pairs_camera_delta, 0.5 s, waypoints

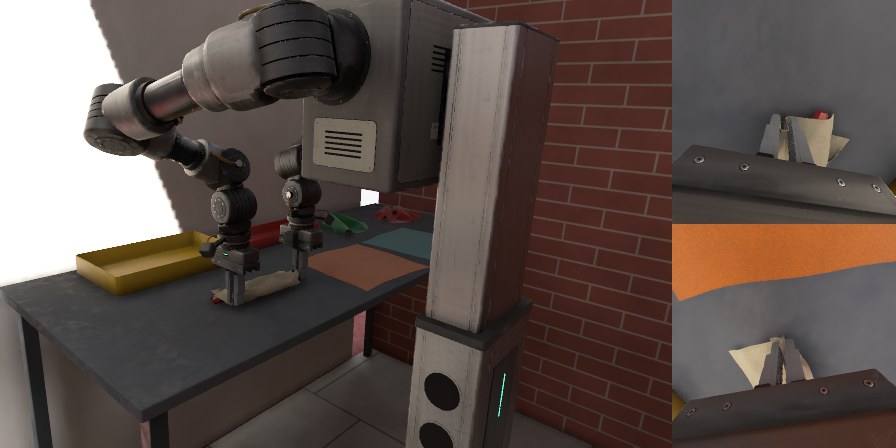R -93 124 1215, -5 97 25, 76 19 -62, 6. L -222 163 1036, -4 97 24, -76 -18 62, 13. Base. Camera 448, 4 -97 -25

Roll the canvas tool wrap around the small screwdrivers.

R: position x=+0 y=-1 z=+0 grip=+33 | L: position x=+0 y=-1 z=+0 rotation rx=+0.1 ry=-0.2 rz=+0.0 grip=+25 | base forward=+0 left=+0 turn_left=+0.0
